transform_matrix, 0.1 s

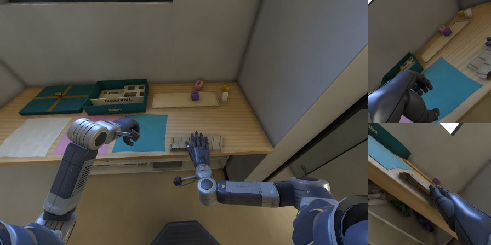R 452 -78 798, 52 -1 -85, 85 0 52, 30, tips 56 104 74, 26 144 97, 4 153 102, -18 145 97, -40 123 86. L 472 191 938, 10 -2 -99, -98 17 -10, 45, tips 15 -17 124, 21 -76 125, 4 -77 126, -13 -77 122, -28 -79 110. Base. Camera 112 -4 1416, 67 -4 -74, -5 -100 0
right matrix: 0.008 0.855 0.519 0.452 1.000 -0.004 -0.008 -0.078 -0.005 0.519 -0.855 0.798; gripper: 0.030; thumb: 0.056 0.104 0.074; index: 0.026 0.144 0.097; middle: 0.004 0.153 0.102; ring: -0.018 0.145 0.097; little: -0.040 0.123 0.086
left matrix: -0.170 -0.980 0.102 0.472 -0.985 0.169 -0.018 0.191 0.001 -0.104 -0.995 0.938; gripper: 0.045; thumb: 0.015 -0.017 0.124; index: 0.021 -0.076 0.125; middle: 0.004 -0.077 0.126; ring: -0.013 -0.077 0.122; little: -0.028 -0.079 0.110
base: 0.000 0.000 0.000

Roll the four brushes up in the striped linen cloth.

right matrix: 0.009 0.855 0.519 0.453 1.000 -0.005 -0.009 -0.078 -0.005 0.519 -0.855 0.794; index: 0.026 0.143 0.097; little: -0.040 0.123 0.085
left middle: 0.004 -0.077 0.125; little: -0.028 -0.078 0.110
